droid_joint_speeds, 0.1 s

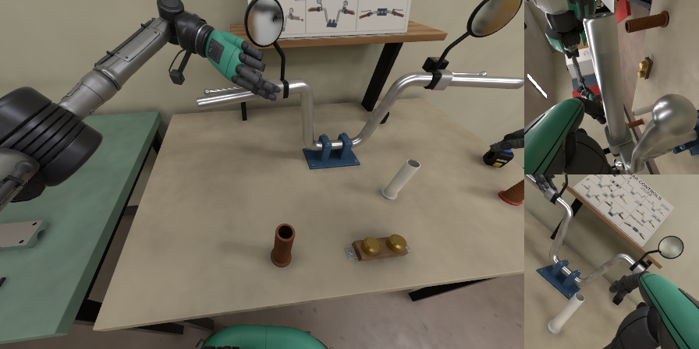R joints 91 128 -82 128 -45 30 135, 403 -416 215, 43 17 -89, 83 32 46, 93, tips 15 -7 125, 24 100 125, 6 101 125, -10 40 66, -21 39 60. L joints 95 20 -61 43 134 -95 -148, 623 23 267, 32 -81 -49, 93 37 -2, 94, tips 15 7 125, 23 -105 124, 6 -100 126, -10 -41 64, -22 -40 57. Torso joints 192. Base. Head 3 37. Camera 168 3 455, 67 4 -74, 5 -100 -1

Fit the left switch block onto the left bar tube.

[0.01, -0.01, -0.01, -0.01, 0.00, 0.00, -0.01, 0.03, 0.000, 0.000, 0.000, 0.000, 0.000, 0.000, 0.000, 0.000, 0.000, 0.000, 0.000, 0.000, 0.000, 0.000, 0.000, -0.19, 0.72, 0.25, 0.91, 0.11, -0.04, 0.35, 0.05, 0.000, 0.000, 0.000, 0.000, 0.017, 0.004, 0.000, 0.000, 0.000, 0.000, 0.000, 0.000, 0.000, 0.000, 0.000, 0.000, 0.000, 0.000, 0.00, 0.00, 0.00]
